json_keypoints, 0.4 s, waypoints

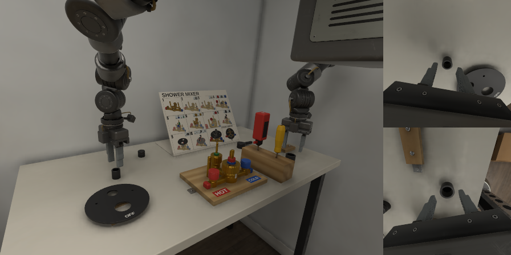R 363 -333 68, -1 0 -100, -96 -27 1, 55. L 595 355 65, 0 0 -100, -96 -27 0, 46. Base. Camera -74 506 386, 79 -54 -29, -56 -83 4
{"right": {"points": [364.0, -332.0, 188.2, 399.0, -322.5, 67.9, 326.9, -342.5, 68.6]}, "left": {"points": [595.4, 354.7, 185.1, 563.6, 345.7, 65.2, 626.9, 363.4, 65.1]}, "base": [0.0, 0.0, 0.000]}

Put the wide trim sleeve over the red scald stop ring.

{"right": {"points": [363.0, -329.8, 146.7, 398.4, -320.1, 26.4, 326.3, -340.1, 26.9]}, "left": {"points": [595.0, 355.1, 185.3, 563.2, 346.0, 65.4, 626.5, 363.7, 65.3]}, "base": [-0.1, 0.0, 0.000]}
